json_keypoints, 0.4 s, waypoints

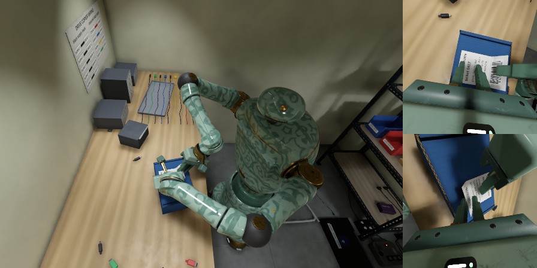R 504 -27 952, 55 -8 -83, 83 -10 55, 12. L 575 -28 937, -7 -61 -79, -99 12 -1, 25. Base. Camera 696 425 1714, -34 -60 -73, -91 40 10
{"right": {"points": [438.5, -17.6, 1052.0, 490.7, -25.1, 943.1, 517.2, -28.4, 960.7]}, "left": {"points": [583.8, 45.5, 1031.6, 553.2, -25.5, 937.2, 597.5, -31.0, 937.6]}, "base": [0.0, 0.0, 0.000]}

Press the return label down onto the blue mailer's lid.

{"right": {"points": [418.3, -37.8, 1086.6, 464.1, -44.7, 973.4, 503.8, -49.6, 999.9]}, "left": {"points": [578.9, 45.0, 1035.9, 548.5, -25.3, 940.8, 593.0, -30.5, 941.0]}, "base": [0.0, -0.1, 0.000]}
